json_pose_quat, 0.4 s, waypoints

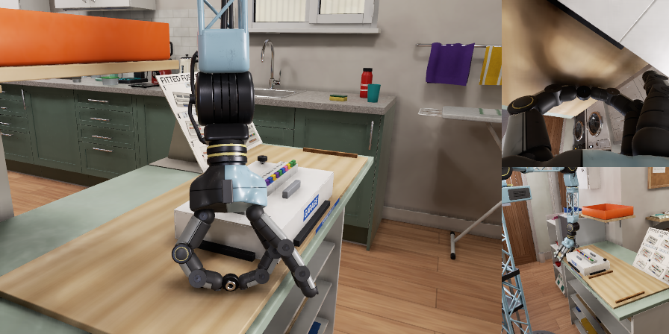R 571 52 18, -4 38 -93, -100 2 5, 20, tips 0 -25 157, 30 105 171, 0 18 160, -30 106 171. Camera 584 564 352, -7 -96 -29, -100 7 2
{"arm": {"position": [0.571, 0.052, 0.018], "rotation": [0.119, -0.683, 0.705, 0.151], "gripper": 0.020, "thumb": [0.000, -0.025, 0.157], "index": [0.030, 0.105, 0.171], "middle": [0.000, 0.018, 0.160], "ring": [-0.030, 0.106, 0.171]}}

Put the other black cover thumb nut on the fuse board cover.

{"arm": {"position": [0.571, 0.052, 0.031], "rotation": [0.116, -0.678, 0.711, 0.146], "gripper": 0.005, "thumb": [0.000, -0.022, 0.156], "index": [0.030, 0.103, 0.172], "middle": [0.000, 0.014, 0.158], "ring": [-0.030, 0.103, 0.172]}}
